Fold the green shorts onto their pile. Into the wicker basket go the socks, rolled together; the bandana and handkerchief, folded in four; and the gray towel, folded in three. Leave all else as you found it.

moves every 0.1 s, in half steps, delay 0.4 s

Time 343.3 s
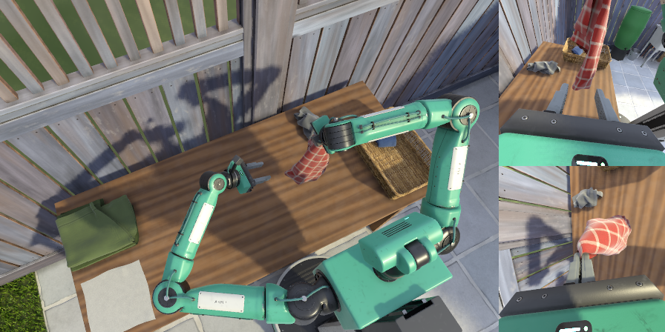C564 R556749401492584554553550431002e650711396 L515786382581542541545500411049e443786274

L525490508504494497500
L533486514505490494497e500494509
L542484519506486492500
L547480522506484492500
L549480522507484490500
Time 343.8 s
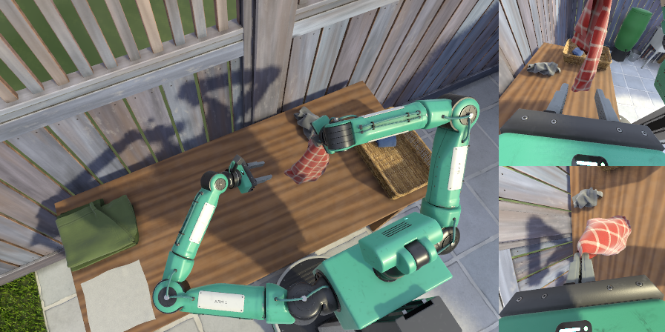C564 R556749401492584554553550431002e650711396 L517785383581541542546500411049e443786275

L551480523507484490500
L551480523507484490500
L549480522507484490496e504476529
L549480522509484491500
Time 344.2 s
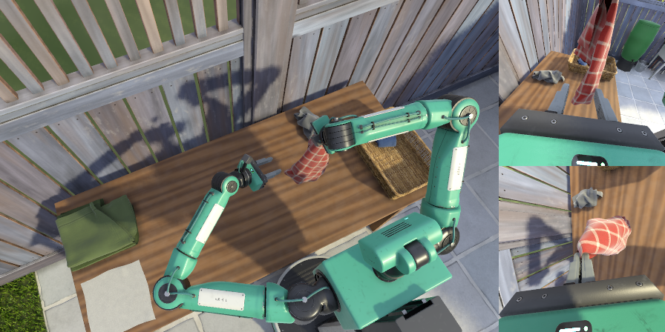C564 R556749401492584554553550431002e650711396 L526781388578533553556501417046e443785278

L548480520509484491500
L543482517506486492500
L535484515505488494500
L526488511504490496500e509448518
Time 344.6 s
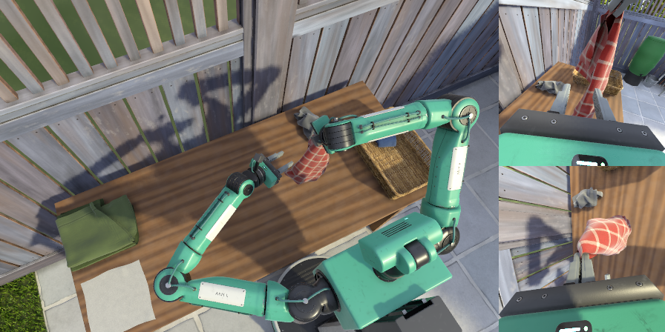C564 R556749401492584554553550431002e650711396 L535778393574526562564501423042e443782282

L519492507502494496500e507458513
hold
L507498499
hold
